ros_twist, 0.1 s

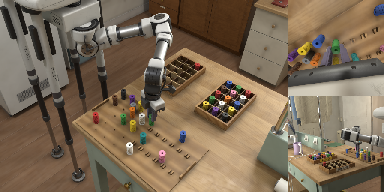R 689 -28 967, -1 0 -100, 97 -25 0, 23. Base. Camera 1236 -663 1874, -50 53 -69, 73 69 1

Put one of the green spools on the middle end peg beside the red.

twist: {linear: {x: 0.000, y: 0.002, z: 0.208}, angular: {x: 0.00, y: 0.00, z: 0.00}}
gripper: {position: 0.000}
cmd_vel: {linear: {x: 0.000, y: 0.000}, angular: {z: 0.00}}
